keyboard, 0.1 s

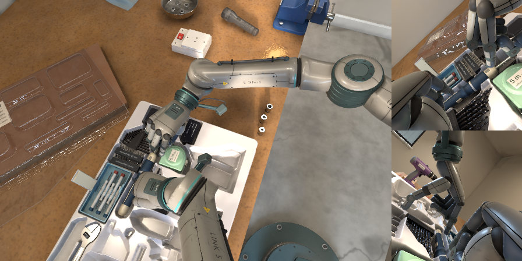R -99 620 243, -36 81 -47, -47 -59 -66, 0, tips 22 45 80, 18 50 119, 6 37 87, -8 32 78, -19 32 71. L -106 638 145, 0 100 -1, 93 0 -37, 63, tips 15 9 122, 16 -103 119, 6 -37 87, -9 -31 79, -18 -32 71. Camera 738, -2 90 44, 100 2 0

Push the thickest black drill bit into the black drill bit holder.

L> f1 x17 index 0 1 0
